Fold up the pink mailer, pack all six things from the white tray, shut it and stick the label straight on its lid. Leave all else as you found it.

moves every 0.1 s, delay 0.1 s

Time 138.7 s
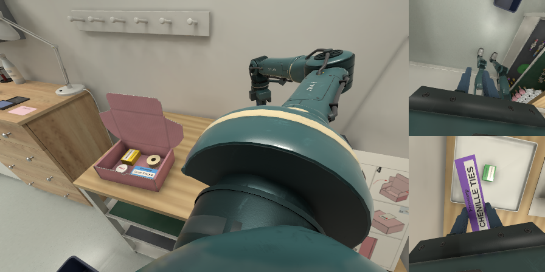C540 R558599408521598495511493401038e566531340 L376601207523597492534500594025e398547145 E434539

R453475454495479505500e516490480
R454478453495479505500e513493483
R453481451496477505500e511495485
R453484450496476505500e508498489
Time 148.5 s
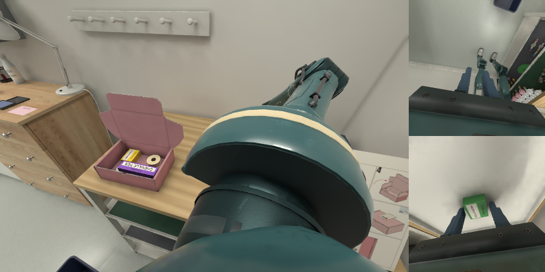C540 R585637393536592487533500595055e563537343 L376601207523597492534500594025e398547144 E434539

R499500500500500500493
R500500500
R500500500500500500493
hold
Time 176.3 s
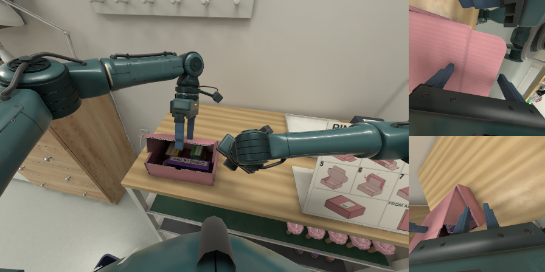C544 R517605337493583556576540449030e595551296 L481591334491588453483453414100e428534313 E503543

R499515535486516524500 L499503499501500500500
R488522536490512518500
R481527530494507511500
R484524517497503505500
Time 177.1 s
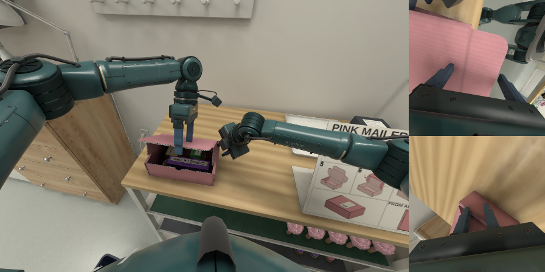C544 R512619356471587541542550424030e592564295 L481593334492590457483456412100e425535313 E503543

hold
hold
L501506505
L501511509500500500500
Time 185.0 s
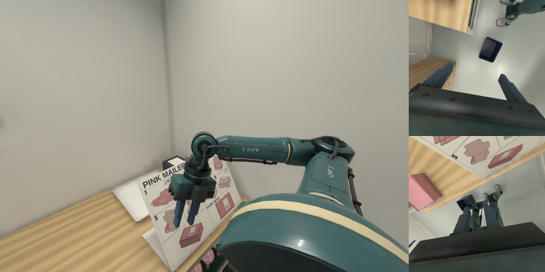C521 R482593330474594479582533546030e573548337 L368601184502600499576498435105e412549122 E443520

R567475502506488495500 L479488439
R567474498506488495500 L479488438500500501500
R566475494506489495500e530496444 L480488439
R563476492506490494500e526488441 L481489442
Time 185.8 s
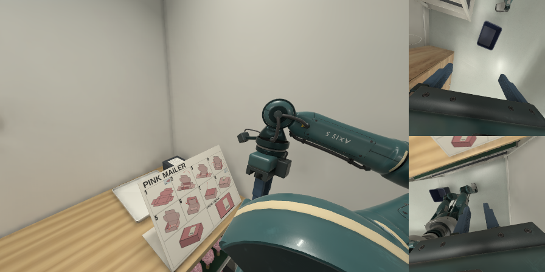C521 R530575330489599490568515572030e597545300 L354592140501600500576499435105e422553114 E443520

R501500500500500499500
hold
E502501
E513503
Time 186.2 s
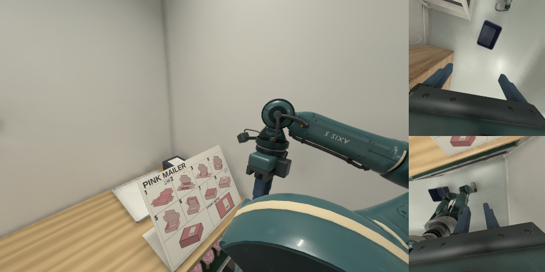C521 R530575330490599490568514572030e597545300 L354592140501600499576499435105e422554114 E443520

E536508
E565514
E596520
E624526
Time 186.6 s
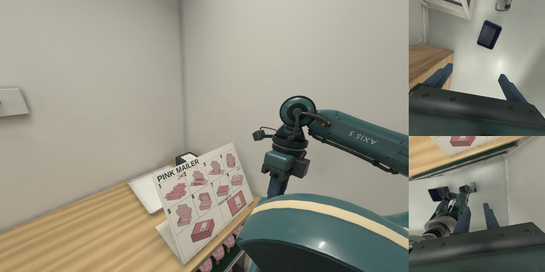C522 R542574325489599491576514564030e605545288 L344592157501600499568499426105e409553124 E449522

E645530
E660533
E667535
E666534
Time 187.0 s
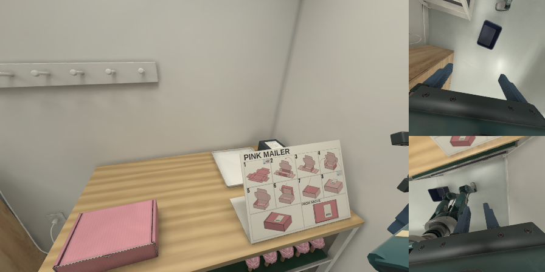C529 R588572285486599498598514513030e621542220 L331589250500600499518499402105e368550187 E482528

E658533
E641529
E617524
E587518
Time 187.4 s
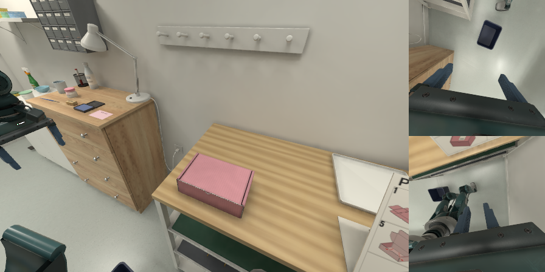C536 R605569223488599506588514455030e595539151 L373586341500600499458499409105e368547268 E517535

E554511
hold
hold
hold
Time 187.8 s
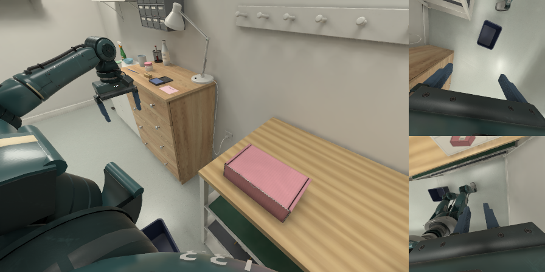C541 R596567184491599510565514425030e560537121 L424584378499600499428499431105e392546313 E538540

hold
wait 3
B500499497
B502498492
B503496484
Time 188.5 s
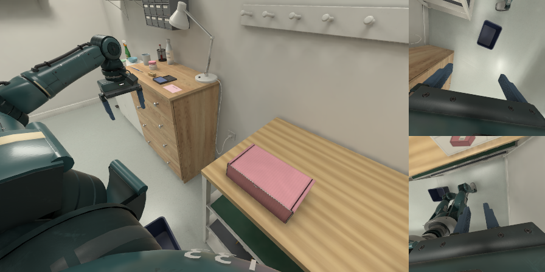C541 R595567183491599510564514425030e558537120 L425584379499600499427499432105e393546314 E539540

B505495477
L501500500 B506493469
B507491462
B508489455
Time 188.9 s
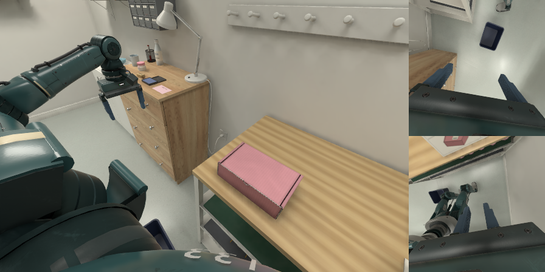C541 R595567183491599510564514425030e558537119 L425584379499600499427499432105e394546315 E539540

B510488449
B511487443
B512485437
B513484432
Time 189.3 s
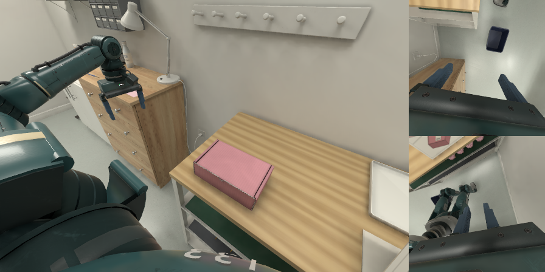C541 R595567183491599511564514425030e559537120 L426584379499600499427499432105e393546314 E539540

B513483429
B514482424
B514481421
B515480418
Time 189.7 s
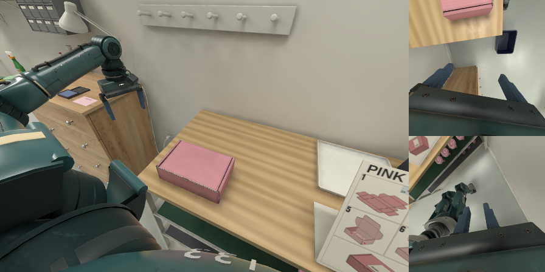C541 R595567183491599511564514425030e559537120 L426584379499600499427498432105e393546314 E539540

B515480416
B516479414
B516479413
B516479414
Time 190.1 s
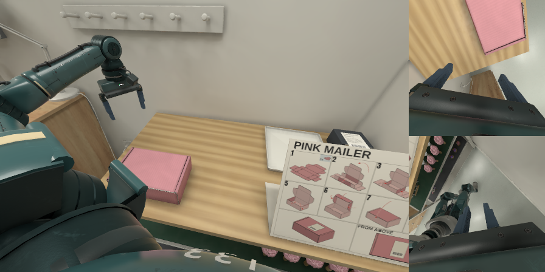C541 R595567183491599511564514425030e559537120 L426584379499600499427498432105e393546314 E539540

B515480414
B515480415
B515480415
B515480418
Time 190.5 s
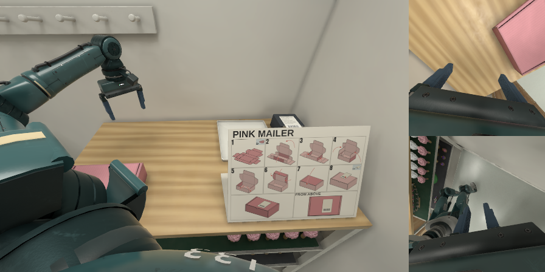C541 R595567183491599511564514425030e559537120 L426584379499600499427498432105e393546314 E539540

B515481421
B514482426
B513483430
B512485434
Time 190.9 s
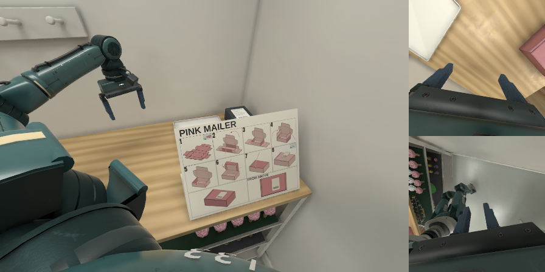C541 R595567183491599511564514425030e558537120 L425584379499600499427498432105e393545314 E539540

B511486440
B510487445
B509489451
B508490457
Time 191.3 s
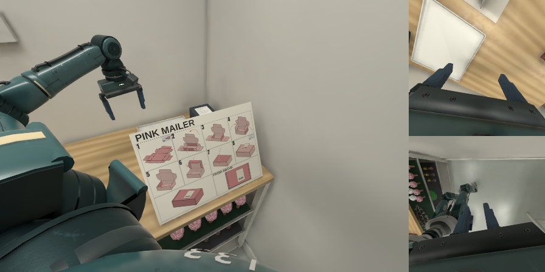C541 R595567183491599511564514425030e558537120 L425584379499600499427498432105e393546314 E539540

B507492465
B506493472
B504495479
B503497486
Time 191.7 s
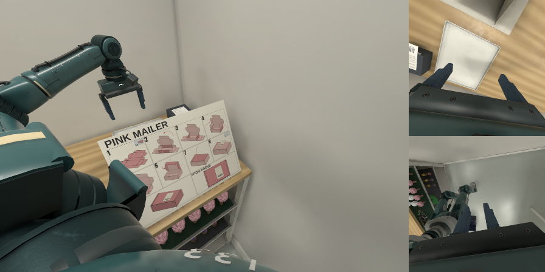C541 R595567183491599511564514425030e558537120 L425584379499600499427498432105e393546314 E539540

B501499493
hold
hold
R500500500
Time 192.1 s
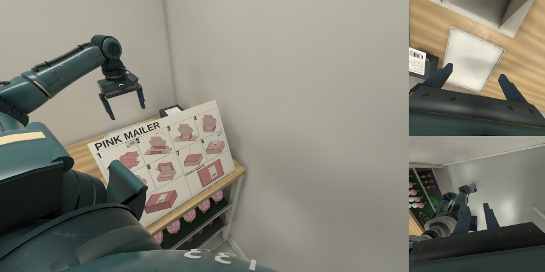C541 R595567183491599511564514425030e558537120 L425584379499600499427498432105e393546314 E539540

hold
hold
hold
L497505510509512503460
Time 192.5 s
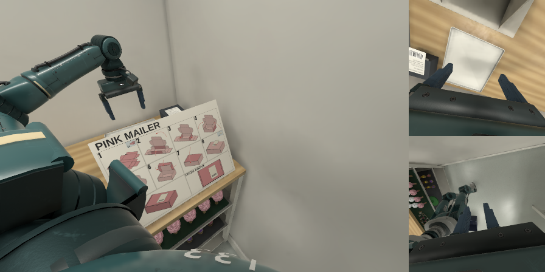C541 R595567183491599510564514425030e559537120 L426584379499600499427499432105e393546314 E539540

L495509520519524507460
L496510526523529510460
L499508528522530511460
L503508529520530513460
